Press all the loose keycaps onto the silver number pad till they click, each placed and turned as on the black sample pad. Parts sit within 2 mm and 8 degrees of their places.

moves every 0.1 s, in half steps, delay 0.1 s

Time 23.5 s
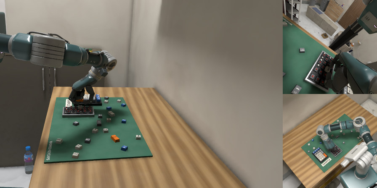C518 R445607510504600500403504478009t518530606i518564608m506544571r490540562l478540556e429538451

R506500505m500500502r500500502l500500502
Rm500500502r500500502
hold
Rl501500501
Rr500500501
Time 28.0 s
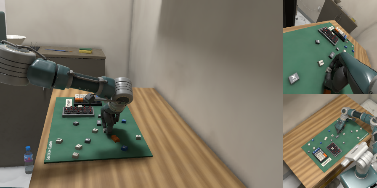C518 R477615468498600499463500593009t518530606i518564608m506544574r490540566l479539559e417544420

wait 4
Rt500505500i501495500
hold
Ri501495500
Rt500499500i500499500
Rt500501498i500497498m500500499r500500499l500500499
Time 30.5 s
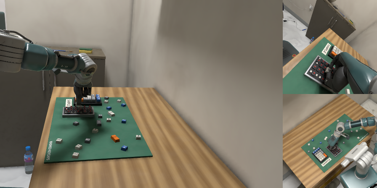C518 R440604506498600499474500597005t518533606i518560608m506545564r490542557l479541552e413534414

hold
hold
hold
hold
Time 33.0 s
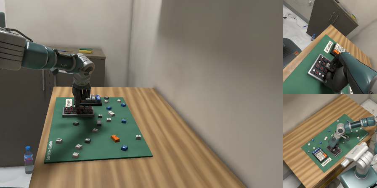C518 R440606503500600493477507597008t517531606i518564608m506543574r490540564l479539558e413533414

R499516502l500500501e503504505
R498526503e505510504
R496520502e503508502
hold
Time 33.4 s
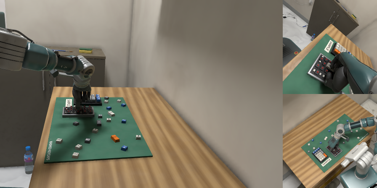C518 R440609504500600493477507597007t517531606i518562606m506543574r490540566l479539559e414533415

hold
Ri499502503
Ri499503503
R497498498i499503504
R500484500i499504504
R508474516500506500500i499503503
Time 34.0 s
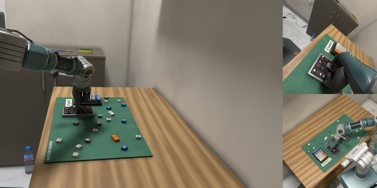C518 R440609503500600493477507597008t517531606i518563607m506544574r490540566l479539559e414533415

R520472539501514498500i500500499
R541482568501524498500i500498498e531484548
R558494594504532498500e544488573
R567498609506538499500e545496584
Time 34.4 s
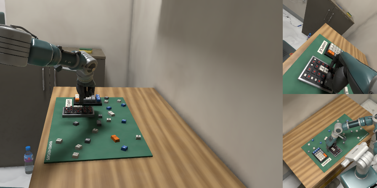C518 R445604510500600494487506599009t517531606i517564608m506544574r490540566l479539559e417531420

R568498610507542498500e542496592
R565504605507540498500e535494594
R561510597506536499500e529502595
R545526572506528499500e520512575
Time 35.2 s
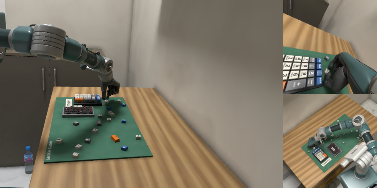C518 R467611544498600500529501596008t517531606i518564608m506544574r490540566l479539559e429532452

hold
R497510500
R496518502500502500500
R498518503
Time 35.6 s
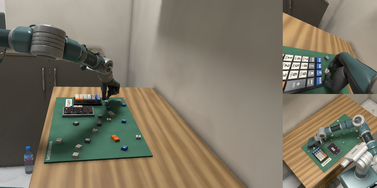C518 R467612544499600500529500596008t517531606i518564608m506544574r490540566l479539559e429532452

R499512502
R497508500
hold
hold
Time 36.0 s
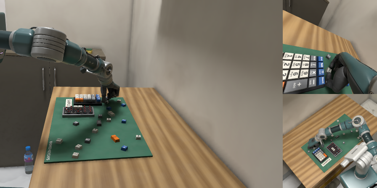C518 R467615544498600500530500595008t517531606i518564608m506544574r490540566l479539559e430534452

hold
Rt500504500i500495500
hold
Ri500495500
Rt501500500i500499500
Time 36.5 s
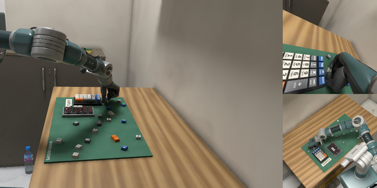C518 R467615544498600500530500595004t517533607i518561608m506544574r490540566l479539559e430534452

Rt501500498i501497498m500500499r500500499
R499500502t501502498i501496498m500500497r500500497l501500498
R499494502i501496498
R498482503t500504498m500500497r500500497l501501497
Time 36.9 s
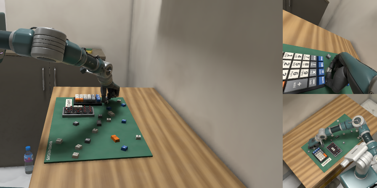C518 R467615544498600500530500595005t518532606i518560608m506544573r490540565l479539559e430534452

R491466495500506500500i500496498m500500497r500500497l501500497
R481452482500516500500m500500497r500500497e494438482
R475454470501528498500m500500497r500500497l500500498e488414480
R466472463498536499500e485422480
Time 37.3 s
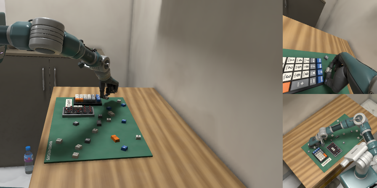C518 R465607542499600501537500593004t518533606i518560608m506544569r490540561l480539555e429527450

R460490458499540502500i501495498m500500497r500501498l500501498e485458470
R459494455499544502500e487502449
R450498440499558502500e484536426
R439500426500572500500m500501499r499501499l500501499
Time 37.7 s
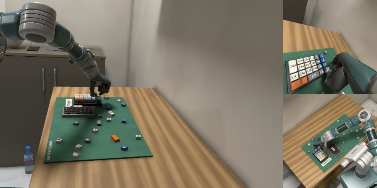C518 R457604532498600500564501577004t518533606i518560608m507544566r491541559l479540553e426517442

R437498422501576498500
R439498429501570498500
R454506446500554500500
R471514466497534500500e499512494
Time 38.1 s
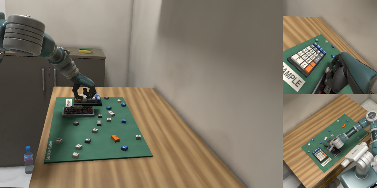C518 R444604516500600502594499535005t518533606i518560608m507545565r490542558l479541552e422525429

R486512486497518500500
R492506497
R497502500499500502500
R497500500
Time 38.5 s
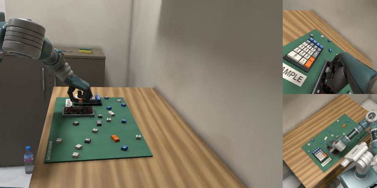C518 R442606512500600502597500524005t518533606i518560608m507545565r490542558l479541552e421527428

hold
R496506502
R497512500499498502500
R497516500
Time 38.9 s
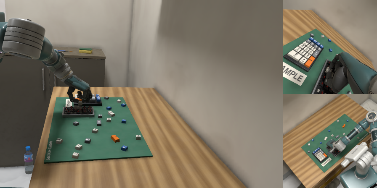C518 R441607512499600501597500525005t518533606i518560608m507545565r490542558l479541552e421527428

R499514502
R499508502
hold
hold
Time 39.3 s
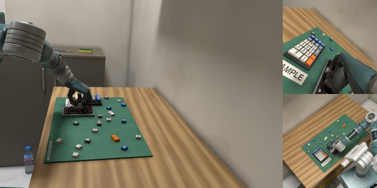C518 R441609512499600501597501525005t518533606i518560608m507545565r490542558l479541552e422529428

Rt499502499i500497499
R499502502t500501500i500499500
R499498502t500499500i500501500
R497494500t500498500i500502500
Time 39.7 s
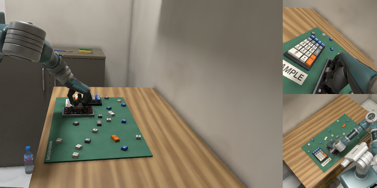C518 R441609512499600501597501525005t518533606i518560608m507545565r490542558l479541552e422529428

R496488502t500497500i500503500
R492484501499500502500t500499500i500503500m500499504r500499502l500499502
R481488495498500509500m500500506r500499504l501498503
R472494490496500515500m500500506l500499505e495480491
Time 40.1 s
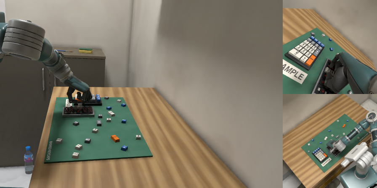C518 R441607512498600501597502525009t518530606i518563608m507544566r490541558l479541553e421528428

R478498493497500510500m500500505
Rm500499504r500500502l500500503
Rr500500502
Rr500500502l501500502
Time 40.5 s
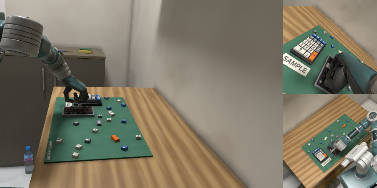C518 R437607510491600499596509525008t518531606i518564608m507543573r490540563l478539558e421525427

Rr500500502
Rr500500502
R499506502
R499522502r500500501
R497524500
R496516502
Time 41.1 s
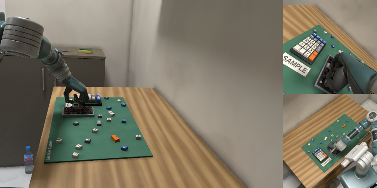C518 R437608510492600499596508525008t518531606i518563607m507543574r490540566l479539560e421527427

R494512501i499501502
Ri499502502
Ri499502503
R493504499i499503503
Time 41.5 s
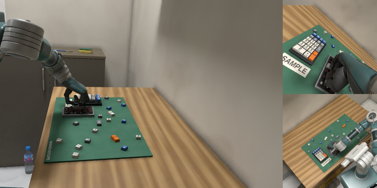C518 R437609510493600500596507525007t518531606i518562606m507543574r490540566l479539560e421528427

R493490499i499503504
R504478498499498502500i499503504
R521472499500494500500i499501501
R547478499501486498500i500499499e490478490
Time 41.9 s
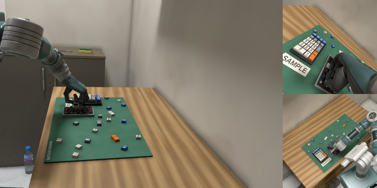C518 R437607510492600499596508526008t518531606i517565609m507543574r490540566l479539560e420526426

R575490498502480497500e490484484
R595496496504476495500i500499499e492494488
R603498495502474494500i500499499e497498495
R602500494502474494500e502496504
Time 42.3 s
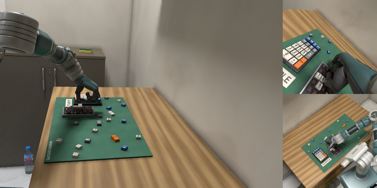C518 R452604509493600500592506538008t518531606i517564609m507543574r490540566l479539560e419523424

R598506496503474492500e507504511
R581518498503478492500e510512516
R552538498501486496500
R526542500500492497500
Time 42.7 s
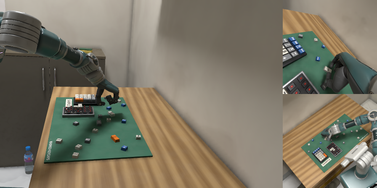C518 R471605508497600501585502553008t518531606i518564608m507543574r490540566l479539560e420523426

R509530502
R500520503
R498516503
R498512503
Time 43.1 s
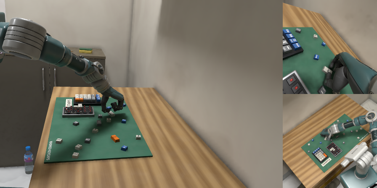C518 R477613508499600501582501558008t518531606i518564608m507543574r490540566l479539560e422528428

hold
hold
hold
Rt499502500i500497500
Rt500504500i501495500
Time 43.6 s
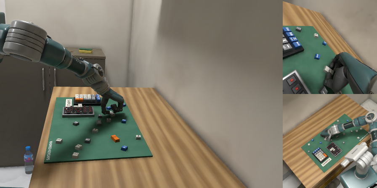C518 R477615508499600501582501557008t518531606i518564608m507543574r490540566l479539560e422529428

Rt500504500i501495500
Rt500503500i501495500
Rt500499499i500498499
Rt500502498i500496498m500500498r500500498l500500498
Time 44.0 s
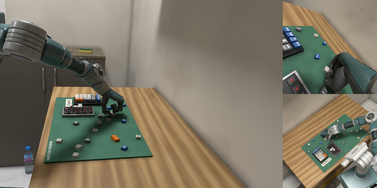C518 R477615508499600501582501557004t518533607i518560609m507543574r490540566l479539560e422529428

R497500500i500497497m500500497r500500497
R497488500t501505498i501496498m500500497l501500497
R496476502500498500500m500500497r500500497
R490470503500488500500m500500497r500500497l501500498
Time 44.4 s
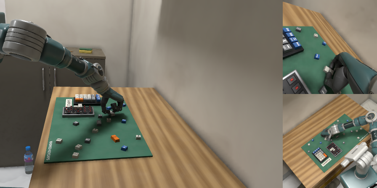C518 R477613508499600501582501558004t518532607i518560608m507543571r490540563l479539557e422528428

R480474502500474500500m500500497l500500498e494468495
R472482500500458500500t500504498m500500497r500500497l500500498e492464494
R466488501500448500500e491490485
R463492501500442500500m500500497r500501498l500501498e486538466
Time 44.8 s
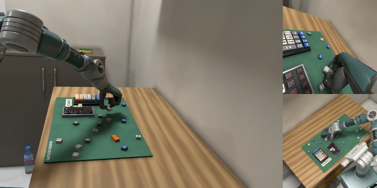C518 R473609508499600500567501575004t518532607i519560608m507543567r490540560l479539555e420522427

R459492500500438500500e484576459
R457492499500434500500e485576465
R452490500500426497500m500501499r500501499l500501499
R448490502498418499500
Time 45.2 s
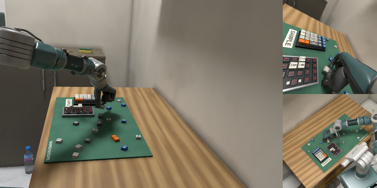C518 R464607508499600500526500596004t518532607i519560608m507543565r490541558l479540553e417533420

R445490502500412500500
R442490502500410500500e513524523
R443492501500410500500e518514532
R443494501499410502500e522510540
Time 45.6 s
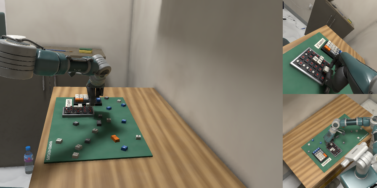C518 R453605508500600500464500593005t518532607i519560608m507544564r490542558l478541552e418540421

R442500502497410500500e525506548
R443500504497410500500e524502550
R443500501497410500500e523504551
R443500501497410500500e522502553
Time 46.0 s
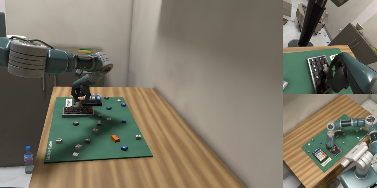C518 R441604508500600501414499552005t518532607i519560608m507544564r490542558l478541552e422541430

R443502501497412500500e520492552
R448502502497416500500e521482555
R458504502496430499500e515484542
R470510502497452500500
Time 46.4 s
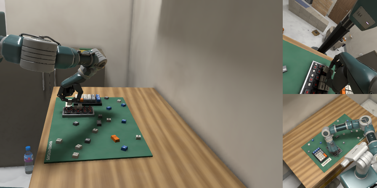C518 R430604508499600500400499492005t518532607i519560608m507544564r490542558l478541552e426539440

R483510499497474500500
R493506499
hold
hold
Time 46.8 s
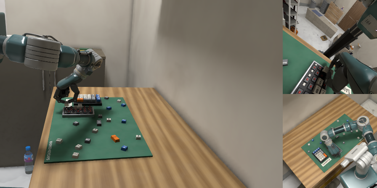C518 R427606508499600499403499475005t518532607i519560608m507544564r490542558l478541552e428539444

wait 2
R499506502500502500500
R499512502500506500500
R499516502
R499514502
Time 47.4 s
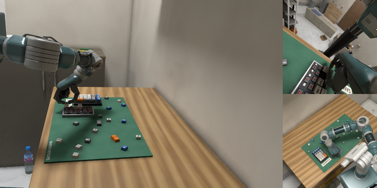C518 R427607508499600499403499477005t518532607i519560608m507544564r490542558l478541552e428540444

R498508503
hold
hold
hold
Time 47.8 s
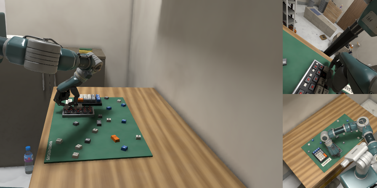C518 R427609508499600499403499478005t518533607i519560608m507544564r490542558l478541552e428541444

hold
R499500502
hold
R499502502
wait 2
Rt500502499i500498499
Rt500500501i500499500
R499500502t500499500i500501500
R499496502t500498500i500502500
R500490503t500497501i500503500
R502484504501500498500t500498500i500503500m500499503r500500502l500500502
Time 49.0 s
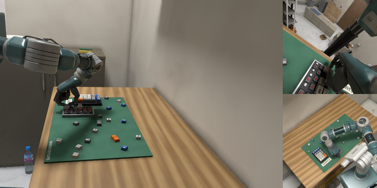C518 R428609508499600499403499478006t518532607i518561608m507544564r490542558l478541552e427541444

R514488508502500491500m500500506r500500504l501498503
R524494511502500484500t500500499m500500506r500499503l500499503
R520498511m500500506l501498503
R506500505501500496500m500500504r500500502l501499503
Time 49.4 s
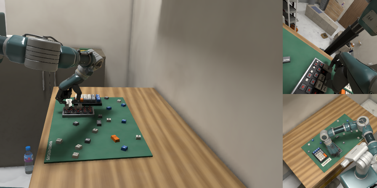C518 R431607509505600500403505478009t518530607i518563608m507544569r490541561l479540555e428540444

Ri499500500r500500502l501499503
Rm500500502l500500502
R497502500r500500502
R499514502l500500501e500500503
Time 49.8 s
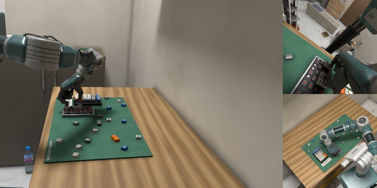C518 R432607509507600501403507478009t518530606i518563608m507544573r490541563l479539558e428539444

R499524502r500500502
R499520502
hold
Rr500499501
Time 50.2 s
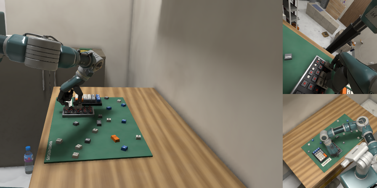C518 R432609509506600500403506478008t518530606i518562605m507544574r490541565l479539559e428540445

Ri499502503
R502510501i499502504
R502498501i499503504
R501484498i499503505
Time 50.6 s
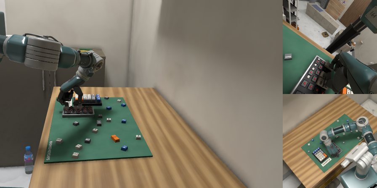C518 R432609509506600500403506478008t518530606i518562606m507544574r491540566l479539559e428540445

R505476484501504498500
R511474460501510498500i500499500
R523484426502518501500i501498498e478488431
R536494396500526503500e468492415
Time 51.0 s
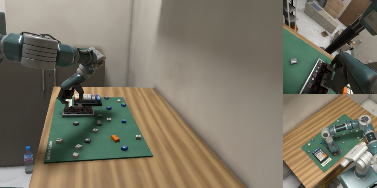C518 R434605504507600501402507483009t518530606i517565610m507544574r491540566l479539559e427538440

R542498380500530503500e458498408
R543500376500530503500t500501500e456500417
R543500376499530504500e456496427
R543498376499530504500e459494439
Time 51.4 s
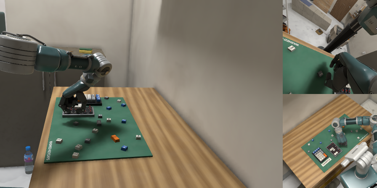C518 R443604477504600500400504504009t518530606i518563608m507544574r491540566l479539559e418537422

R543498376499530504500e463500450
R543498376499530504500
R540506381498530503500
R536512393498526503500e486508486
